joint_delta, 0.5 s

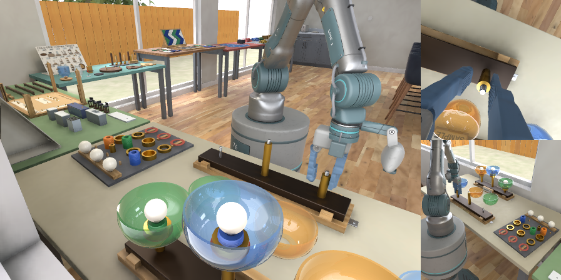R joints -71 28 111 0 40 43, 198 476 94, 0 0 -100, -46 89 0, 36. Torso joints 119. Base. Camera 737 805 484, -43 -79 -44, -88 47 1

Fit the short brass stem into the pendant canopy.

R534400491501608438500 B500500500
